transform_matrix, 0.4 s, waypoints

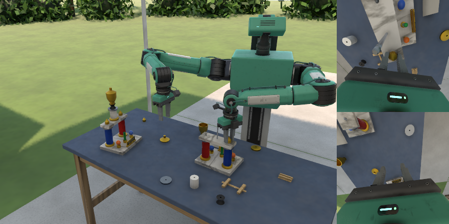R 559 -417 273, 0 0 -100, 94 -33 0, 44. L 526 -108 173, 0 0 -100, -72 70 0, 24. Base. Camera 1739 16 869, -86 -30 -42, -32 95 -3
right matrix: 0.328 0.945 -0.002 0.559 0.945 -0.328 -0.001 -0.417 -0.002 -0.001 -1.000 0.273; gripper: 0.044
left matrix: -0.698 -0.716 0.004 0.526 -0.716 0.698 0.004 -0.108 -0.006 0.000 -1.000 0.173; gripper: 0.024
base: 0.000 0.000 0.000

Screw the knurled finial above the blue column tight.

right matrix: 0.328 0.945 -0.002 0.559 0.945 -0.328 -0.001 -0.416 -0.002 -0.001 -1.000 0.273
left matrix: -0.946 -0.324 0.000 0.524 -0.324 0.946 0.003 -0.108 -0.001 0.002 -1.000 0.173; gripper: 0.034
